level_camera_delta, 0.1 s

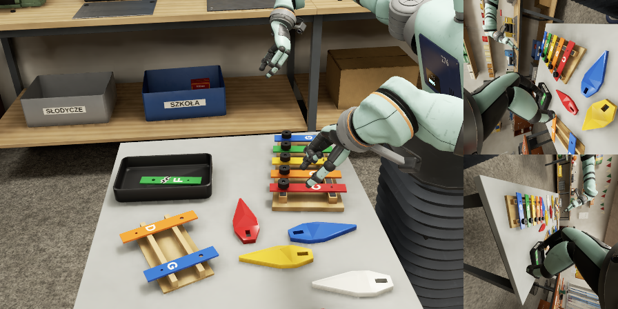R 68 445 1125, -56 82 -14, 23 -1 -97, 23, tips 12 15 104, 13 64 105, 5 37 62. L 110 444 668, -57 82 -3, 6 0 -100, 23, tips 13 -15 105, 12 -64 105, 5 -36 62. Camera 1395, -2 52 86, 100 4 0

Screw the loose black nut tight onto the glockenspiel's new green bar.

R500500500t500500500i500500500m500500500 L500502499500500500501t500500500i500500500m500499500
